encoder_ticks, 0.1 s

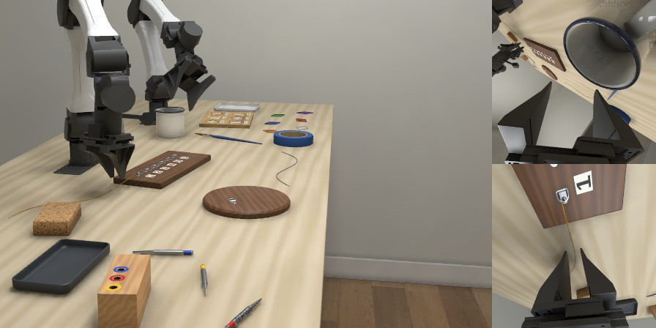R joints -53 3 120 54 95 48, 227 -497 41, -4 -11 -99, 98 -20 -2, 23. L joints 48 -29 144 13 76 30, 215 37 109, 33 -73 -60, 52 67 -52, 75. Camera 753 -1812 432, -18 95 -26, 98 19 1
1440,2079,3409,2663,3133,2592,23,2589,1723,3691,2193,2909,2389,75

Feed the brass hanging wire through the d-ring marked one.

1427,2080,3423,2653,3125,2622,23,2589,1723,3691,2193,2909,2389,75
